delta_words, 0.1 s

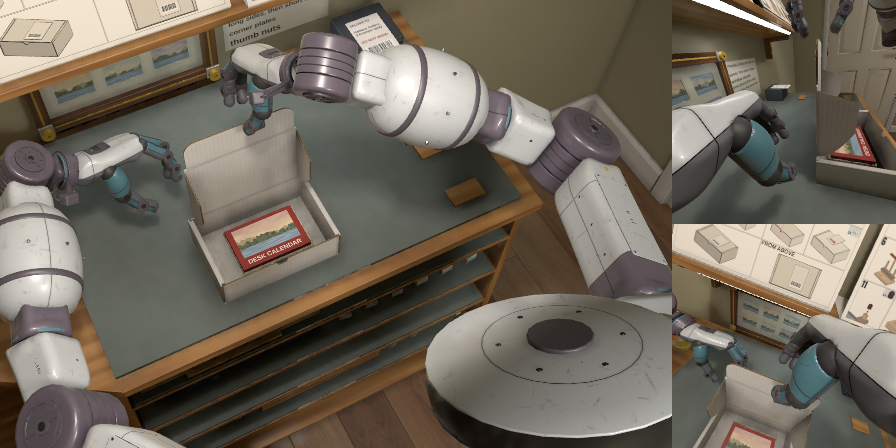R -118 1125 897, -27 96 -5, -46 -8 88, 41, tips 21 27 153, 30 88 154, 5 89 154. L -275 1317 871, 54 84 -5, -50 28 -82, 46, tips 21 -25 153, 30 -91 154, 6 -91 154. Base. Camera 2261, 3 85 52, 100 -3 0

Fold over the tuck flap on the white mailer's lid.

R left 20 up 1 near 11 tipaway 2 tipright 3 close 1t500500500i500500500 L right 3 down 9 away 4 tipaway 3 cw 6 tipleft 8 open 1t500500500i500500500m500500500 B500500500
